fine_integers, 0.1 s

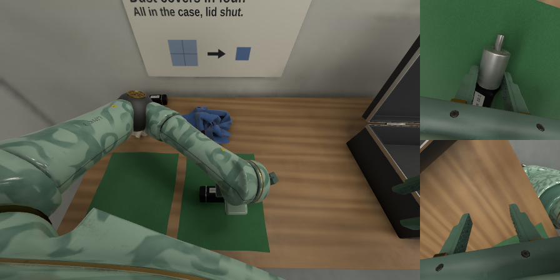R 341 -317 193, 0 0 -100, -99 10 0, 58. L 314 10 30, 18 6 -98, -94 -30 -19, 34. Base. Head 17 54. Camera 156 21 513, 56 17 -81, 30 -95 0
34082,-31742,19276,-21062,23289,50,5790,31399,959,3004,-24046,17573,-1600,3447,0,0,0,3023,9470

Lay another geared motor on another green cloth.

34061,-31715,19294,-21061,23289,44,5790,31405,960,3176,-24005,17555,-1487,3347,1,-3,0,3026,9463
